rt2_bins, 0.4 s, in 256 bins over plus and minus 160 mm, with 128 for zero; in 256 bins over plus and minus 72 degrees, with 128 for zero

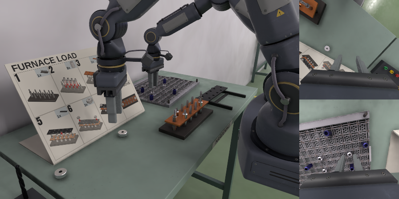R 613 -177 59, 0 0 -100, 9 100 0, 25. L 459 291 146, 0 0 -100, -40 92 0, 44. Base. Camera 100 716 418, 47 -79 -39, -86 -51 -1

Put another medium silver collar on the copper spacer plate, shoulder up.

0 128 128 125 129 128 128 197 128 128 128 128 128 128 153 128 128 128
